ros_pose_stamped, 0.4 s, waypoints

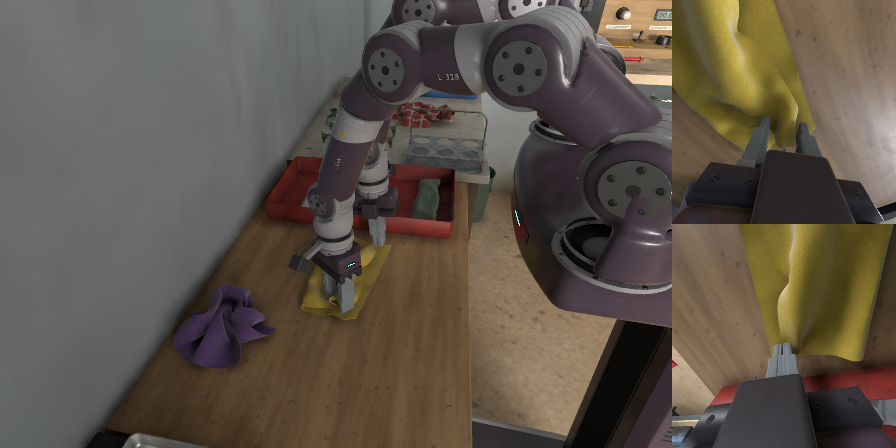R 393 -182 807, -13 0 -99, 99 -6 -13, 1. L 432 24 799, -6 2 -100, -77 64 6, 38. Base. Camera 251 685 1419, 23 -81 -55, -97 -26 -2
right_pose: {position: {x: 0.3929, y: -0.1822, z: 0.8075}, orientation: {x: -0.728, y: -0.682, z: 0.050, w: 0.046}}
right_gripper: {position: 0.0007}
left_pose: {position: {x: 0.4325, y: 0.0238, z: 0.7993}, orientation: {x: 0.425, y: -0.905, z: -0.022, w: 0.021}}
left_gripper: {position: 0.0384}
base: {forward: 0.0000, left: 0.0000, turn_left: 0.000}

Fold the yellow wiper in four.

right_pose: {position: {x: 0.3930, y: -0.1818, z: 0.8075}, orientation: {x: -0.728, y: -0.682, z: 0.047, w: 0.042}}
right_gripper: {position: 0.0000}
left_pose: {position: {x: 0.4330, y: 0.0230, z: 0.8001}, orientation: {x: 0.425, y: -0.905, z: -0.025, w: 0.020}}
left_gripper: {position: 0.0304}
base: {forward: -0.0002, left: 0.0000, turn_left: 0.000}
